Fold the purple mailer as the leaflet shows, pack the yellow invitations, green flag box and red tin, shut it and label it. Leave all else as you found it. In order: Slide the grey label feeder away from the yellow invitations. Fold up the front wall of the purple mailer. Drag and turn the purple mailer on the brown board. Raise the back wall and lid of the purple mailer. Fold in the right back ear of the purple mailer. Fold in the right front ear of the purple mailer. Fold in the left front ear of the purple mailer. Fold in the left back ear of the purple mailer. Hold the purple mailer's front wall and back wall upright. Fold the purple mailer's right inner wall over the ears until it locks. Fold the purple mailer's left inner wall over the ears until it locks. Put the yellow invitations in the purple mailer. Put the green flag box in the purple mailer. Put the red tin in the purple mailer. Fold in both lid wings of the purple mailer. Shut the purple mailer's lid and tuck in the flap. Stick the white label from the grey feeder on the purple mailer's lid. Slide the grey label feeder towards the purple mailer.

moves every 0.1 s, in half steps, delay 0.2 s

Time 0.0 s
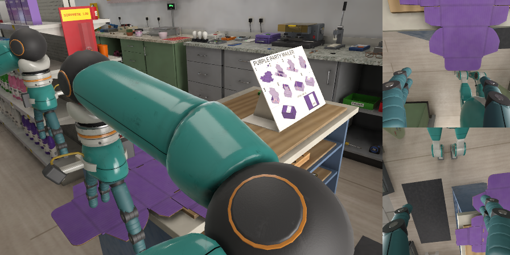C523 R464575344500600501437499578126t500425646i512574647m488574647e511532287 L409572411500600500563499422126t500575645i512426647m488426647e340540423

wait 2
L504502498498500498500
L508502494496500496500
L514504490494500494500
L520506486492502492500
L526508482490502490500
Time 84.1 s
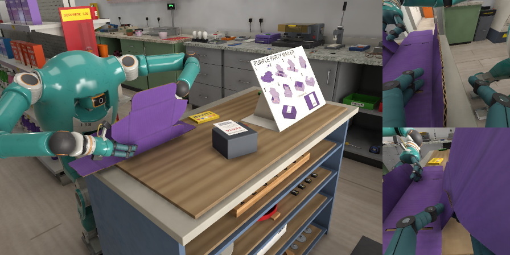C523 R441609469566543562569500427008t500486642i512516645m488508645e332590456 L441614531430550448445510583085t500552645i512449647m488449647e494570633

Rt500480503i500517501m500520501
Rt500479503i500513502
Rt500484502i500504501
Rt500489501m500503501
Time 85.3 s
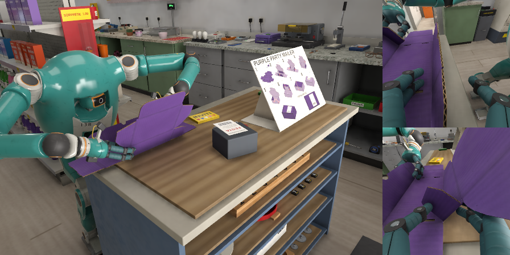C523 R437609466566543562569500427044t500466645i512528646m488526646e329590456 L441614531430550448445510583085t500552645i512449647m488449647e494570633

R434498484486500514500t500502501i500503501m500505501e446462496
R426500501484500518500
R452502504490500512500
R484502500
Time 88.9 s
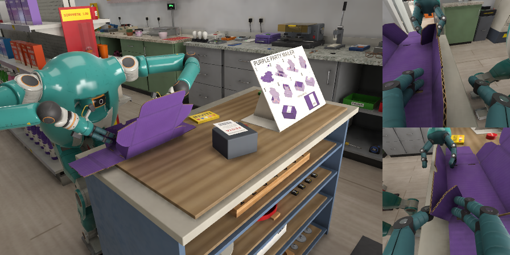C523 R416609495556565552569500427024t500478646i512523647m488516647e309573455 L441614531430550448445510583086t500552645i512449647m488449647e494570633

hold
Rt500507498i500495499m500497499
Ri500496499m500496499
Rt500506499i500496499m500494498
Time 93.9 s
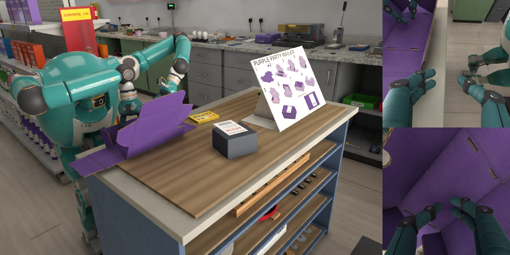C523 R441610495506599489600494502015t500483645i512516647m488516646e372562466 L453609556451574454432500573040t500530645i512473646m488473646e480545655

Li500497501
hold
R498500500
hold
R498500500
hold
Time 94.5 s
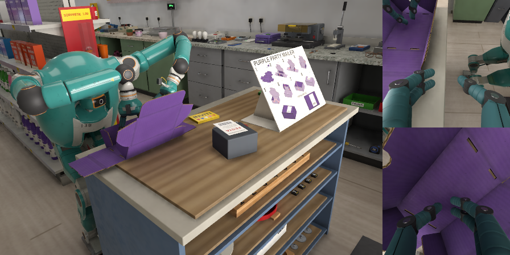C523 R441610495506599489600494502015t500483645i512516647m488516646e372562466 L453609556451574454432500573043t500530645i512470647m488471646e480545655

hold
R500512502
R502524504
R502530504500498500500e502510500
R502526502e498506498
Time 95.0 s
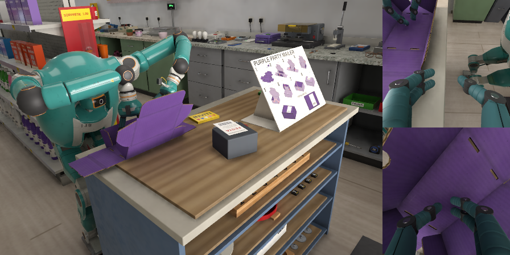C523 R441613495506599489600494502015t500483645i512516647m488516646e372563466 L453609556451574454432500573043t500530645i512470647m488471646e480545655

R502516502
hold
Rt500499501
hold
L498502496500500502500
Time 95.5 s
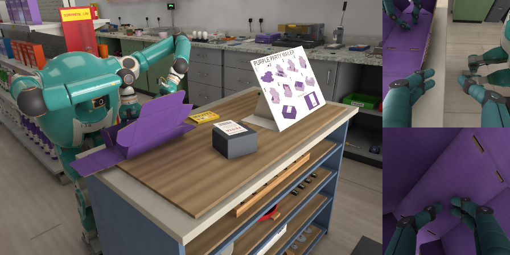C523 R441614495506599489600494502015t500484645i512516646m488516646e372563466 L453609556451574454432500573043t500530645i512470647m488471646e480546655

L478502482494498508500
L462504466486498514500
L472506454486498514500
Rt500499502 L494504450490498510500
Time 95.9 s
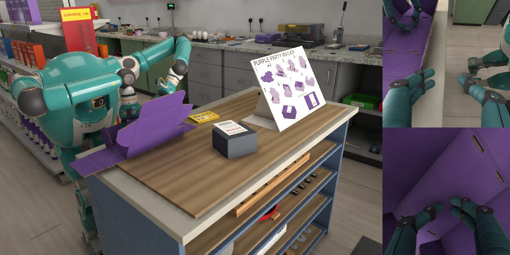C523 R441614495506599489600494502015t500484645i512516646m488516646e372563466 L450609554449571452431500573043t500530645i512470647m488471646e481547654

R502516502 L512504446496500506500
L518508438
Rt500498502 L518500438i500497500e534546446
Rt500497502 L508496442t500496500i500503500m500503500e526530444
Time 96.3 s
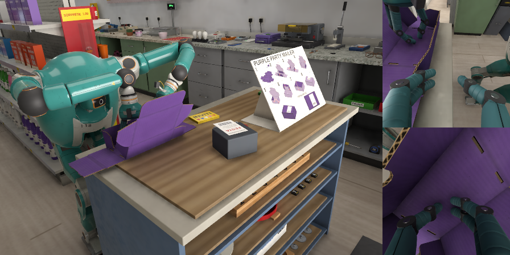C523 R441614495506599489600494503014t500484645i512516647m488516646e372563466 L449609543445564447431500572042t500530645i512472647m488471646e487555649

L494498448i500505500m500504500e522528450
L484500458t500496500m500504500e518526458
L482500466t500496500i500503501m500504500e512514466
L480502476t500496500i500504500m500504500
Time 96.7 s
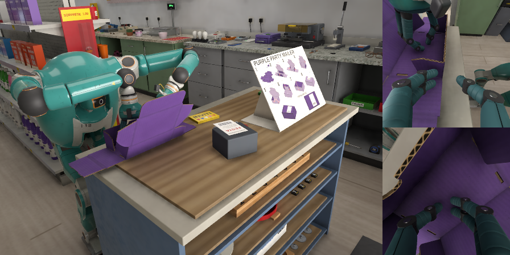C523 R441614495506599489600495503014t500484646i512516647m488516646e372563466 L449609532445564447431500572035t500527645i512477646m488473646e493564637

Rt500497501 L484500482t500496500i500499500m500504500
L486502486t500496500m500504500
L488504488t500501500m500504500
Rt500496502 L490502488m500504500
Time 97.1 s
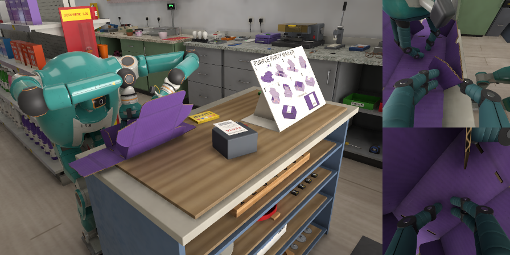C523 R441614495506599489600495503014t500484645i512516647m488516646e372563466 L445609526445565447431500572028t500523645i512478646m488478646e495567630

L490502490m500504500
L490502492m500504500
L492502494t500495499i500504499m500503499
Lt500494499
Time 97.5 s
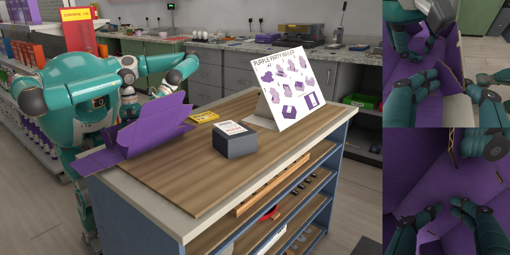C523 R441614495506599489600494503015t500484645i512516647m488516646e372563466 L443609525445565447431500572029t500524645i512476646m488482646e495568627

hold
Lt500495499i500503500m500503499
Lt500495499i500503500m500505499
Lt500495498i500504499m500506498
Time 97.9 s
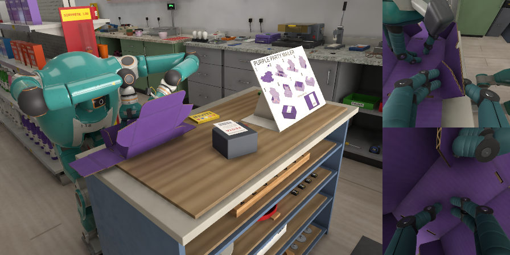C523 R441614495506599489600494503015t500484645i512516647m488516646e372563466 L442609524445565447431500572022t500521645i512480646m488483646e496568626

Lt500494498i500504499m500507498
Rt500495503 Lt500493498i500505499m500508498
hold
Lt500496499m500505499
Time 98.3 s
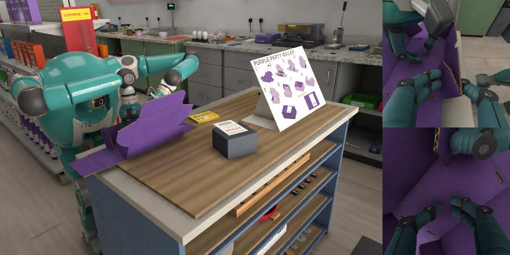C523 R441614495506599489600494503015t500484645i512516647m488516646e372563466 L442609524445565447431500572015t500517644i512484645m488486645e496568626

Lt500501500i500499500m500500499
Lt500503500i500497500m500497500
Rt500495502 Lt500504500i500495500m500495500
L502502498t500505500i500494500m500495500
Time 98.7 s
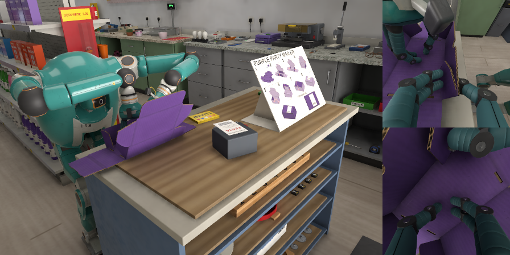C523 R441614495506599489600494503015t500483646i512516647m488516646e372563466 L442609524445565447431500572014t500517644i512485645m488486645e496568626

Lt500505500i500494500m500495500
Lt500510501i500490501m500487501
Li500491502m500485502
Li500493502
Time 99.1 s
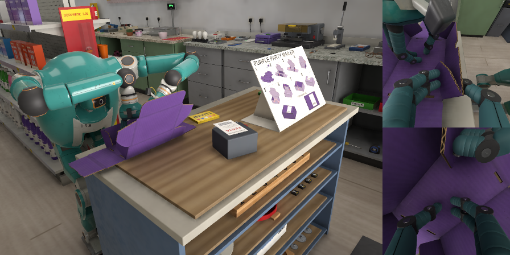C523 R441614495506599489600494503015t500483646i512516647m488516646e372563466 L442609524445565447431500572027t500523644i512478645m488480645e496568626

Lt500503501i500495502m500496501
Lt500502501i500496501
L502500500
L506500502i500498500
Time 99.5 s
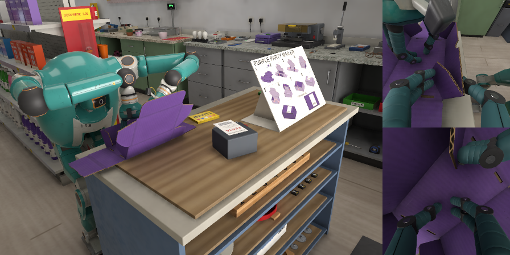C523 R441614495506599489600494503015t500483646i512516647m488516646e372563466 L442609524445565447431500572043t500530645i512470647m488469647e496568626

L512500506
L518502510
L522502516
Rt500495501 L528502520i500501500
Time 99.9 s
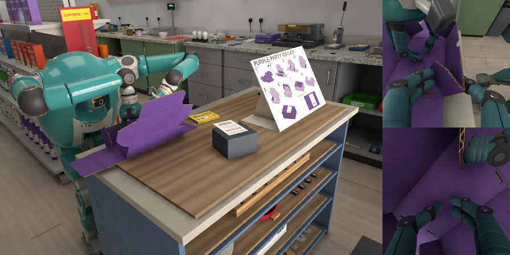C523 R441614495506599489600494503015t500483646i512516647m488516646e372563466 L444609525445565447431500572044t500531646i512468647m488470647e495568628

L540500526i500502500
L554500528502496500500
Rt500495502 L572500516504488498500
L586498497506480494500
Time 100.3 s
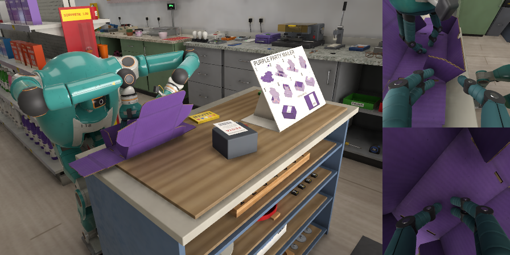C523 R441614495506599489600494503015t500483645i512515646m488516646e372563466 L452609531445565447430500571044t500531646i512470647m488470647e493565636

L596496481510472492500
L602496473512468492500
L600498465510470494500e508500472
Rt500495503 L598498459508474494500e508506462
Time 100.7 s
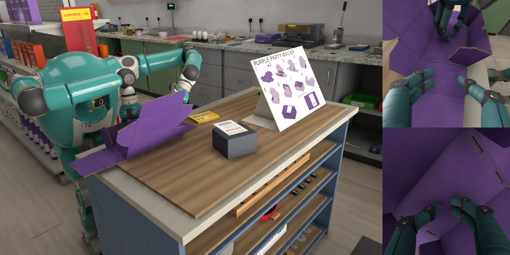C523 R441614495506599489600494503015t500483645i512515646m488516646e372563466 L473608528459571442418499557044t500531646i512470647m488470647e493563636

Ri500501500 L592500447506482496500e514516446
L580502439504490498500e516526430
L548500458e508512456
Le502502486
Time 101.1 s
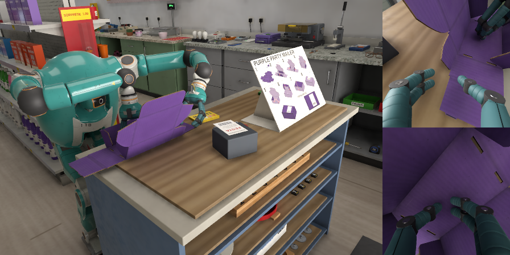C523 R441614495506599489600494503015t500483645i512516647m488516646e372563466 L491608518469574440411499546044t500531646i512470647m488470647e495565628

hold
L498504500
Ri500499500
hold
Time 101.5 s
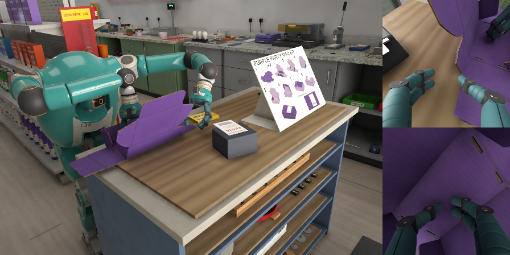C523 R441614495506599489600494503015t500483646i512516647m488516646e372563466 L494608515470574440411499545044t500531646i512470647m488470647e496567622

L502502498
Rt500495502 L504502498
hold
hold
hold
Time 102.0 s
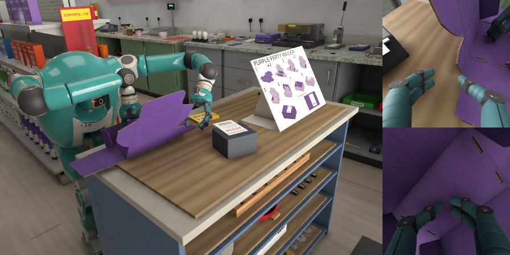C523 R441614495506599489600494503015t500483645i512515646m488516646e372563466 L495608515470574440411500545044t500531646i512470647m488470647e496567622

Rt500496502 L518502476
L532502456
L520502452494502502500
L498504460486504506500
L476506468474506514500
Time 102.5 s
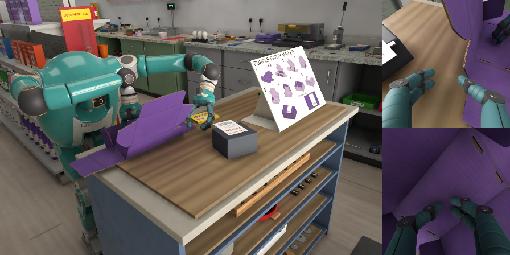C523 R441614495506599489600494503015t500483645i512515646m488516646e372563466 L498608508469574440411500545044t500531646i512470647m488470647e497570615

L460508476466510518500
L452508496466514520500
L446508512470516518500
L446504518478518512500
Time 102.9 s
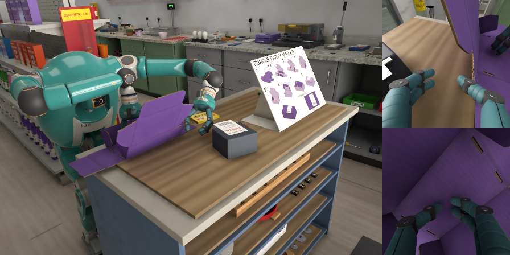C523 R441614495506599489600494503015t500483645i512515646m488516646e372563466 L494608503460560431413500550042t500530645i512470647m488470647e497576615

L446502514488522508500t500496500i500505500m500504500
L448500500494522504500t500495500i500506500m500505500e500510488
L452498486498520502500t500495500m500505500
L460500478500516502500t500496501i500506500m500505500
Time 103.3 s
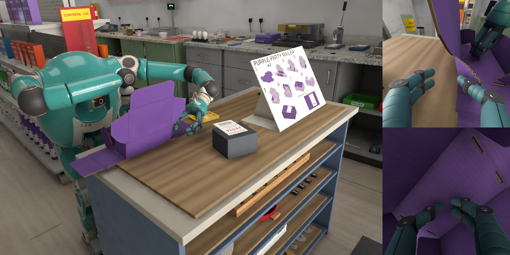C523 R441614495506599489600494503015t500483645i512515646m488516646e372563466 L482609506445543429421500561041t500528645i512471647m488471647e495585620

L472502476500512500500t500496501i500506500m500505500
L480502480502508500500t500496501i500506500m500505500
L484502482502504500500t500495500i500506500m500505500
L486502484500502500500t500499500i500501500m500505500
